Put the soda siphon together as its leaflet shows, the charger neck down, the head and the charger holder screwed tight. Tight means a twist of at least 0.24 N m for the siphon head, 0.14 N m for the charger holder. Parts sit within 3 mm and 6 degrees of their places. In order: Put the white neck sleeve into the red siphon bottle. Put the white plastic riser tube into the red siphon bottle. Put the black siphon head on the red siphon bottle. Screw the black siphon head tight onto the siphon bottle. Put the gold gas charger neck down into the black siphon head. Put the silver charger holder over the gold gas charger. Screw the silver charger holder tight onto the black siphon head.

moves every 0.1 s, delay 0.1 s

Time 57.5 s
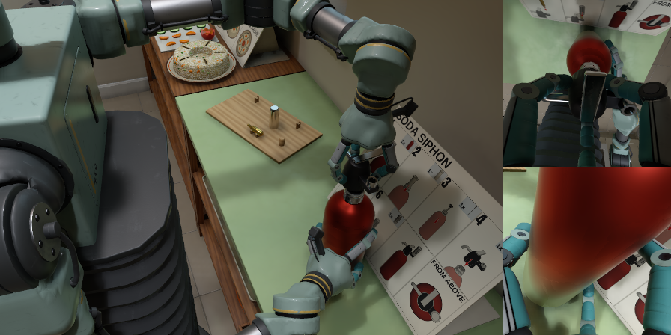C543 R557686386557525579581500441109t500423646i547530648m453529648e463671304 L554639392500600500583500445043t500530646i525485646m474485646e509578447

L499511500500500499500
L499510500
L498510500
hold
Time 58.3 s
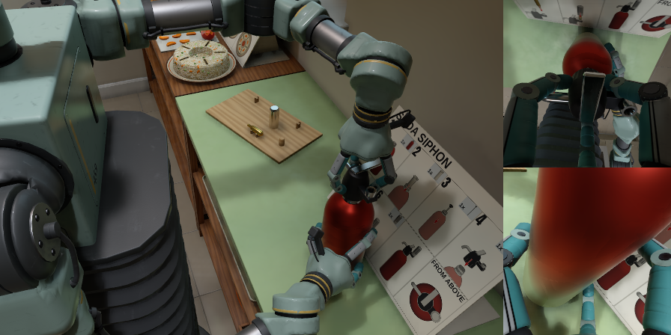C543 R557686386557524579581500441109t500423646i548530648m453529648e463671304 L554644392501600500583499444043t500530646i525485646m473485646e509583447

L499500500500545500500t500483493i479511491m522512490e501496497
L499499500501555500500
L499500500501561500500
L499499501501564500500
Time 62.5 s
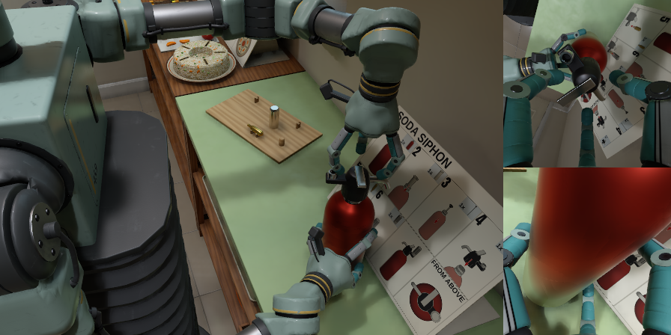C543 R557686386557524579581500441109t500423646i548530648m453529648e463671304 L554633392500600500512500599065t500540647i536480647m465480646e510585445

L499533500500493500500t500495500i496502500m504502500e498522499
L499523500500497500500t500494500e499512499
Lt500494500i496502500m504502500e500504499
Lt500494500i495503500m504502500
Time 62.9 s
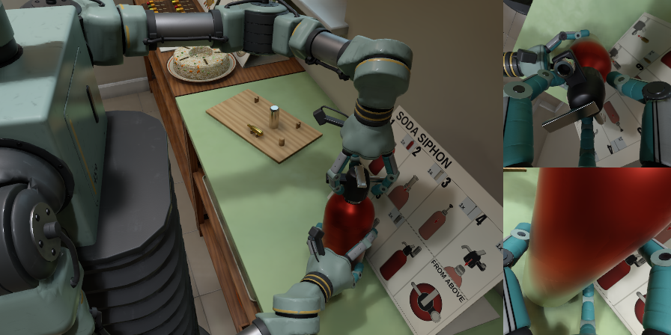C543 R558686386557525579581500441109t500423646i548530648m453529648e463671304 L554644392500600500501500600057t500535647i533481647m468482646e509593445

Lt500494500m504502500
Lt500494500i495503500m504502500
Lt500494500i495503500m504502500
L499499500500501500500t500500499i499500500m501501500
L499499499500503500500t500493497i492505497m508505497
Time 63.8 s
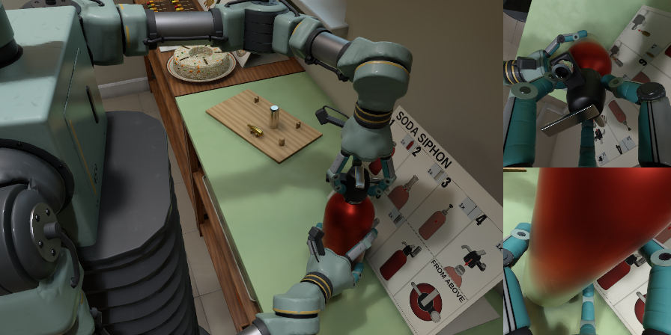C543 R557686386557524579581500441109t500423646i548530648m453529648e463671304 L554644392500600500518500598044t500528646i526484646m473485646e509592446

L499498500500565500500t500482493
L499498500500567500500e501489499
L498498500500568500500
L498498500500568500500
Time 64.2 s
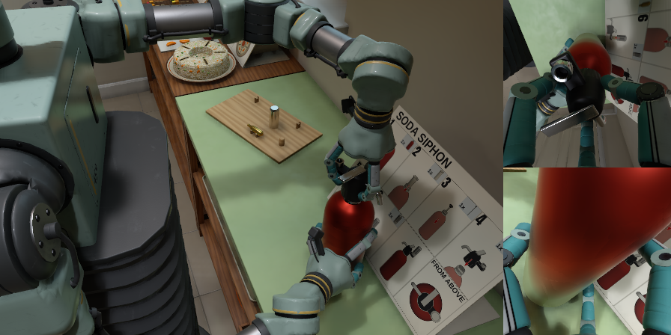C543 R557686386557524579581500441109t500423646i548530648m453529648e463671304 L555645392500600500580500560043t500528646i526484646m473485646e509587446

L498498500500568500500
L498498500500568500500
L498498500500568500500
L498498501500568500500
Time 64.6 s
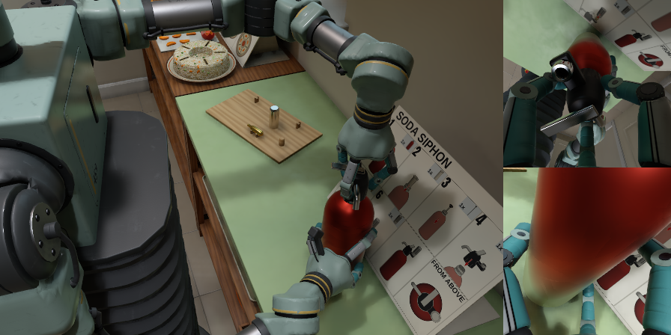C543 R557686386557524579581500441109t500423646i548530648m453529648e463671304 L554645392500600500598500482043t500528646i526484646m473485646e509582446

L499498501500568500500
L499498501500567500500
L499498500500567500500
L499498500500568500500e500495498
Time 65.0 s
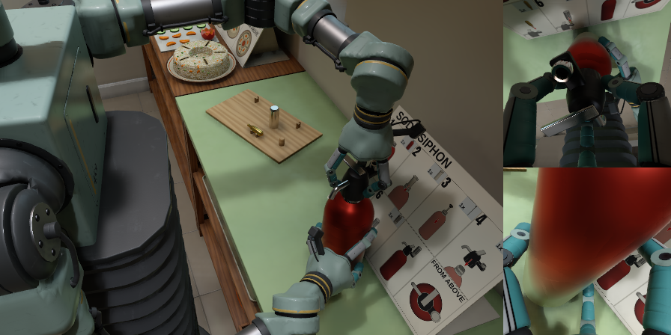C543 R557686386557524579581500441109t500423646i548530648m453529648e463671304 L554645392500600500554500416043t500528646i526484646m473485646e509577446

L498498500500568500500
L499498501500568500500
L499498501500568500500
L499498500500566500500
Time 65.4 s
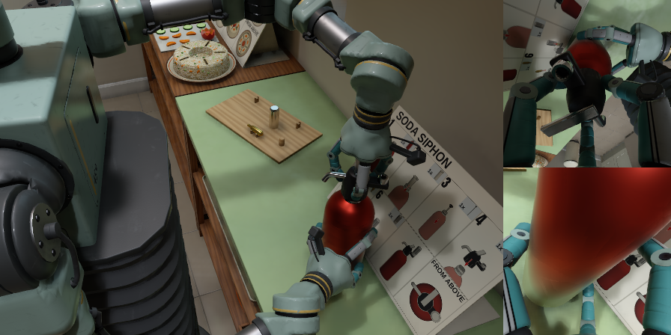C543 R558686386557525578581500441109t500423646i548530648m453529648e463671305 L554645392500600500475500403043t500528646i526484646m473485646e509575445

L499498500500559500500
L499498500500549500500
L499498501500531500500i480514491
hold
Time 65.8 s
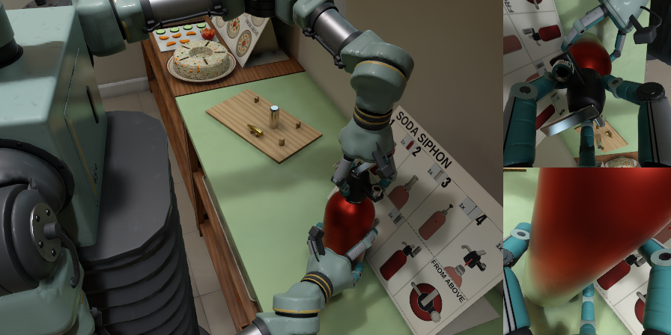C543 R558686386557525578581500441109t500423646i548530648m453529648e463671305 L554645392500600500417500445043t500528646i526484646m474485646e509571445

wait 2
L499498500500500500500
Lt500486495i484510494m516509494
L498497500t500495498i494504498m505503498
L498495500t500501500i501500500m499500500
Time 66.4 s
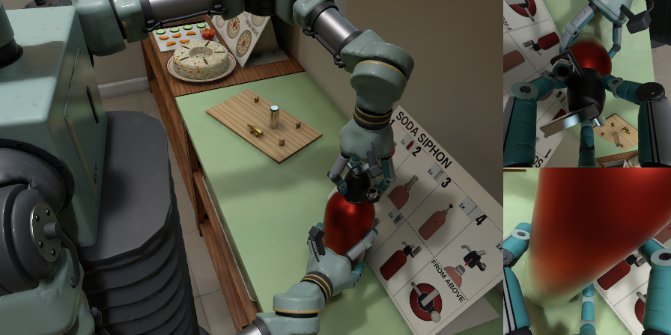C543 R558686386557525578581500441109t500423646i548530648m453529648e463671305 L555645392500600500410500456043t500528646i527485646m474485646e509571445

L498490500t500502500i502499500m498499500
L499483500t500503500i502498500m498498500
L499471500500497500500t500503500i503498500m497498500
L498462500500491500500t500509500i507496500m494496500
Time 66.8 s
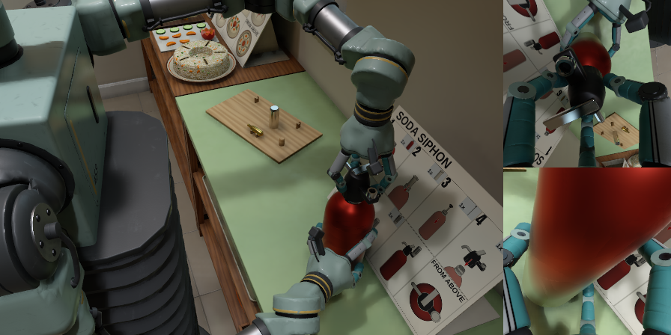C543 R558686386557524579581500441109t500423646i548530648m453529648e463671304 L555642392500600500410500456049t500532647i529483646m472484646e509569445

L498462500500473500500i505497500
L498470500500454500500m496498500
L498482500500440500500
L499492500500434500500
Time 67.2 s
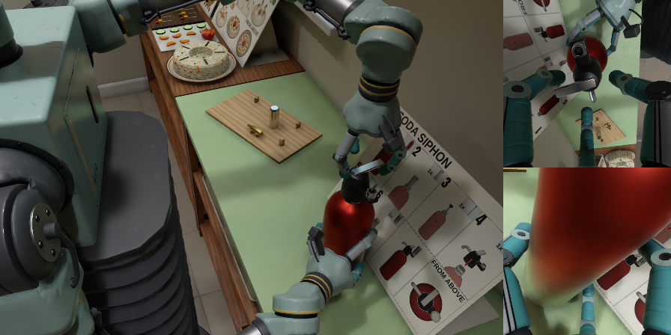C543 R557686386557524579581500441109t500423646i548530648m453529648e463671304 L554630392500600500426500433063t500540647i535480646m466480646e508562445

L499497500500433500500e502510500
L498499500500432500500
L498499500500432500500
L498499500500432499500
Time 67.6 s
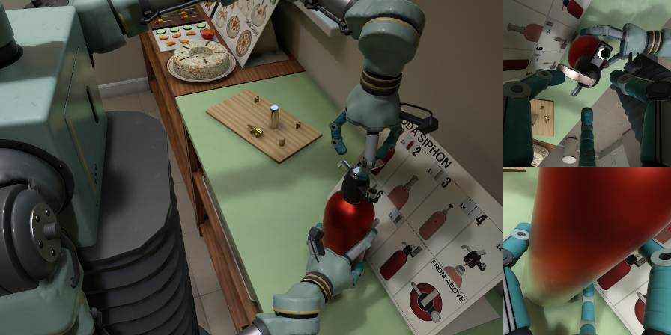C543 R557686386557524579581500441109t500423646i548530648m453529648e463671304 L554629392500600500497500400064t500540647i535480646m466480646e508564445

L498499499500432500500
L499499500500433500500
L499499500500433500500
L499499500500433499500e502512500
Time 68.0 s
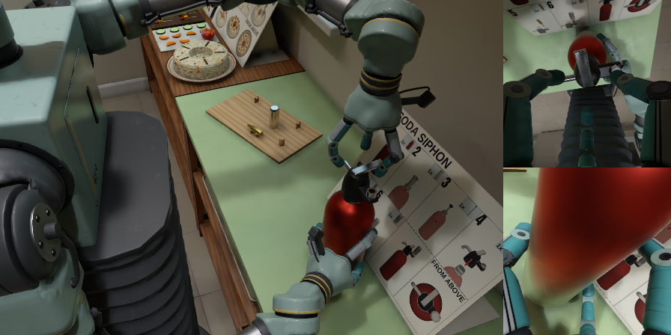C543 R557686386557524579581500441109t500423646i548530648m453529648e463671304 L554629392500600500571500430064t500540647i535480646m466480646e508567446

L498499500500432500500
L498499500500432500500
L498498500500432500500
L499498500500432500500e503515497
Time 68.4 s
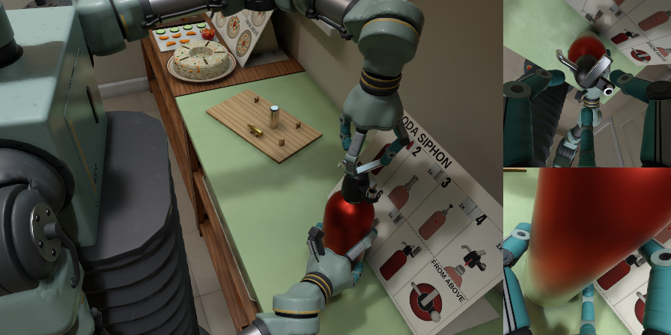C543 R557686386557524579581500441109t500423646i548530648m453529648e463671304 L554629392500600500600500505064t500540647i535480646m466480646e509571446

L499498500500432500500
L499500500500433500500
L498506499500434500500
L498513499500438500500
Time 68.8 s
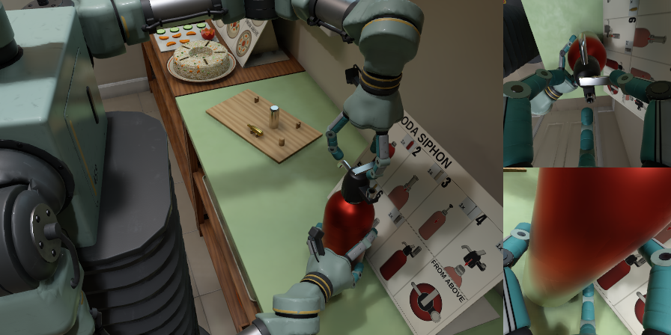C543 R557686386557524579581500441109t500423646i548530648m453529648e463671304 L555629392500600500564500577064t500540647i535480646m466480646e509575446

L498523500500453500500
L499529500500472500500
L499533500500487500500
L499531500t500495500i496502500m503502500
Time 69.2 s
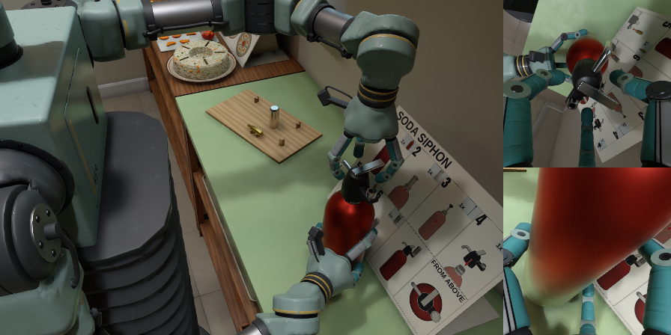C543 R557686386557524579581500441109t500423646i548530648m453529648e463671304 L554636392500600500509500600064t500540647i535480646m466480646e509583446

L498521500m504502500
L498510500t500495500i496502500
Lt500494500i496502500m504502500
Lt500494500i496502500m504502500
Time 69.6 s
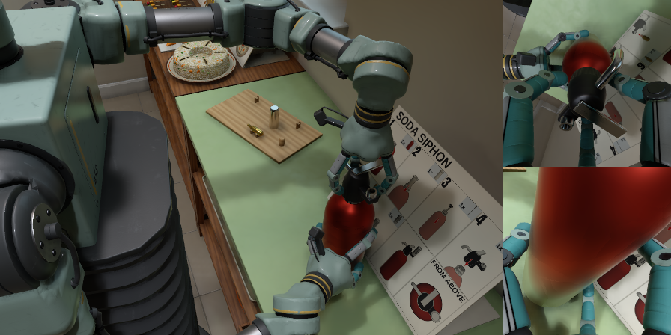C543 R558686386557524579581500441109t500423646i548530648m453529648e463671304 L554645392500600500505500600056t500536647i531482646m469482646e509589446

Lt500494500i496502500
Lt500494500i496502500m503502500
Lt500500499i496502500m500501500
L499499500500503500500t500493498i493505498m507504498
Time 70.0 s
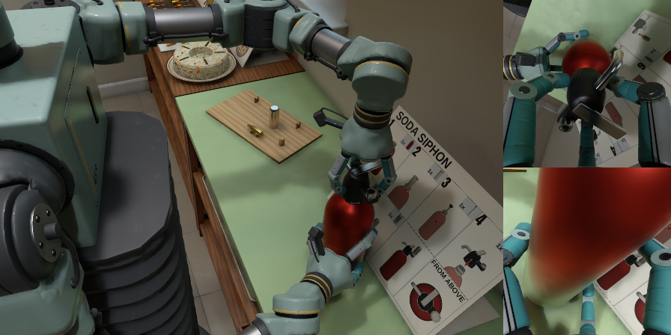C543 R557686386557524579581500441109t500423646i548530648m453529648e463671304 L554645392500600500505500600047t500530647i528484647m472483646e509590446

L499499500500515500500t500487495i485509494m516509494
L499499500500531500500t500481493i479513490m522513490
L499498500500547499500
L499498500500559499500m521512491e501492499
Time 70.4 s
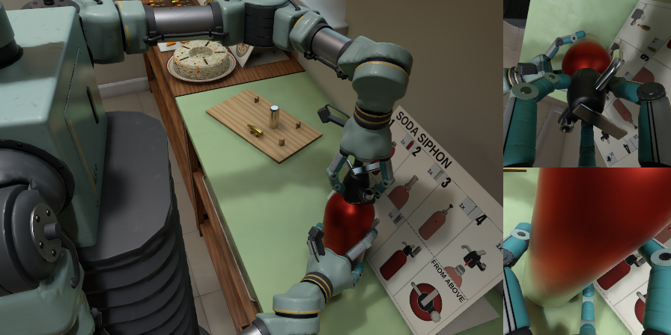C543 R557686386557524579581500441109t500423646i548530648m453529648e463671304 L554645392500600500527500596044t500529646i526484646m473485646e509589446

L498498500500565500500m521511491
L498498500500567500500
L498498499500568500500
L498498500500568500500
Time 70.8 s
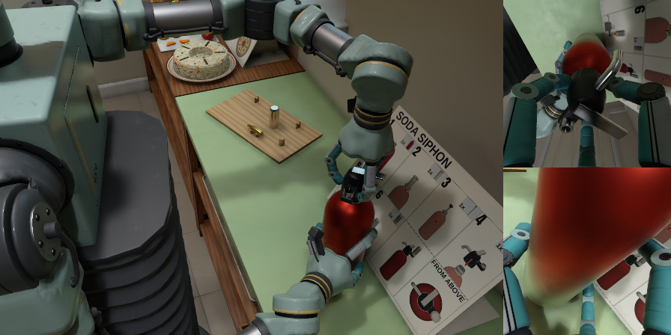C543 R557686386557524579581500441109t500423646i548530648m453529648e463671304 L554645392500600500587500549044t500529646i526484646m473485646e509585447

L498499500500568500500
L499499500500568500500
L499499500500568500500
L499498500500568500500
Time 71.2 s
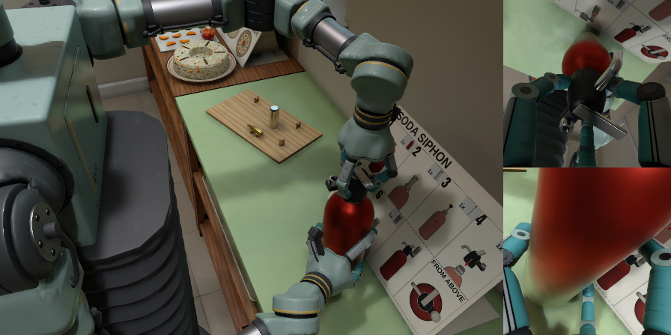C543 R557686386557524579581500441109t500423646i548530648m453529648e463671304 L555645392500600500595500469044t500529646i526484646m473485646e509580446

L498498500500567500500
L498498500500567500500
L498499500500568500500
L498499500500568500500
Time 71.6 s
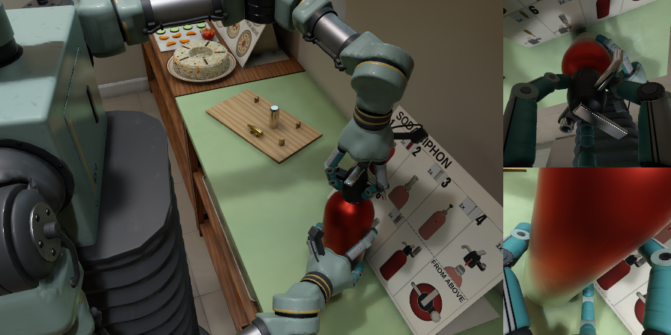C543 R557686386557524579581500441109t500423646i548530648m453529648e463671304 L555645392500600500543500410044t500529646i526484646m473485646e509575445

L499499500500568500500
L499498501500568500500e500496498
L499498501500568500500
L499498501500566500500
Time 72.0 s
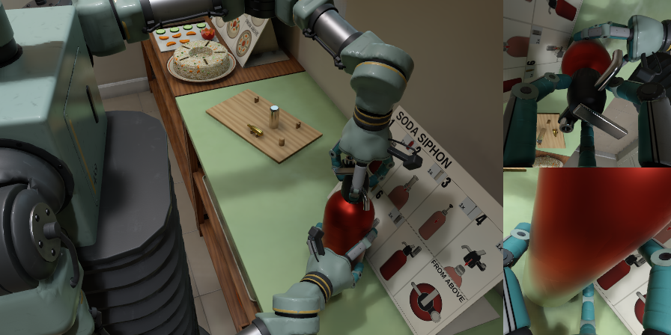C543 R557686386557524578581500441109t500423646i548530648m453529648e463671304 L554645392500600500462500407044t500529646i526484646m473485646e509572445

L498498500500559500500
L498498500500548500500
L499498500500531500500i481514491m521511491
hold
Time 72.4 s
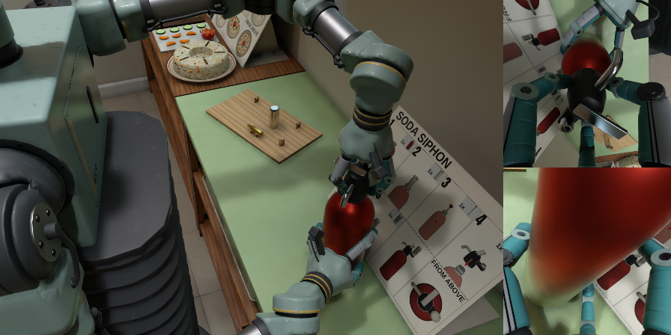C543 R558686386557525578581500441109t500423646i548530648m453529648e463671305 L554645392500600500412500452044t500529646i526485646m473485646e509570444

hold
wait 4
L498497501
hold
hold
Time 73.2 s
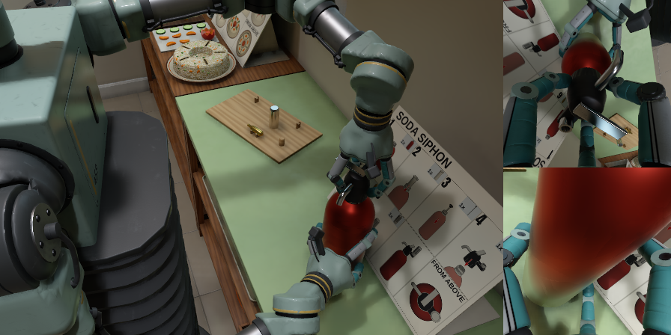C543 R558686386557525578581500441109t500423646i548530648m453529648e463671305 L555645392500600500409500458043t500529646i526485646m474485646e509570444

hold
L498496500t500487495i484510493m516509494
L499495500t500495498i495503498m505503498
L499490500t500501500i501500500m499500500
L499483500t500502500i502499500m498499500
L498469500500498500500t500503500i502498500m497498500
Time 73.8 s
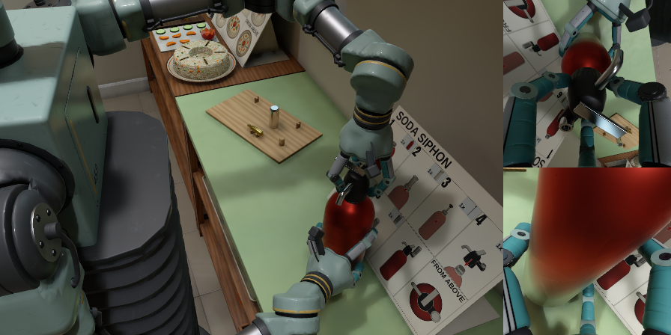C543 R558686386557524578581500441109t500423646i548530648m453529648e463671305 L554645392500600500409500458046t500530647i527485646m473484646e509569444

L498461500500492500500t500504500i503498500m496497500
L498461500500473500500t500509500i506496500m494496500
L498470500500454500500
L498483500500440500500t500505500m496498500
